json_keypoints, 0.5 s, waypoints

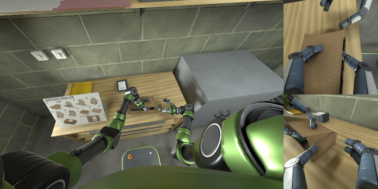R 498 -256 114, 77 54 -35, 61 -78 15, 70, tips 0 -44 146, 12 44 146, -12 42 147. L 504 -132 112, 15 -62 -77, -98 2 -21, 50, tips 0 27 144, 12 -29 145, -12 -50 146. Base. Head -9 57. Camera 102 -12 925, 54 -8 -84, -15 -99 0
{"right": {"points": [405.8, -320.8, 155.4, 470.2, -221.1, 107.4, 525.3, -290.7, 120.5], "thumb": [0.0, -43.8, 145.7], "index": [11.5, 43.7, 146.2], "middle": [-11.5, 42.4, 146.9]}, "left": {"points": [485.9, -58.1, 204.9, 470.0, -131.5, 105.1, 538.0, -133.3, 119.8], "thumb": [0.0, 27.2, 143.7], "index": [11.5, -28.9, 145.5], "middle": [-11.5, -50.0, 145.9]}, "base": [0.0, 0.0, 0.000], "head": [-0.151, 0.991]}

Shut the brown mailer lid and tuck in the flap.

{"right": {"points": [405.9, -320.9, 154.9, 470.3, -221.0, 106.8, 525.5, -290.8, 119.9], "thumb": [0.0, -44.5, 145.7], "index": [11.5, 44.2, 146.2]}, "left": {"points": [484.7, -61.6, 195.5, 453.6, -137.8, 101.3, 524.5, -132.1, 100.1], "thumb": [0.0, 32.0, 144.9], "index": [11.5, -32.5, 146.7], "middle": [-11.5, -40.5, 146.8]}, "base": [-0.1, 0.1, 0.000], "head": [-0.149, 0.991]}
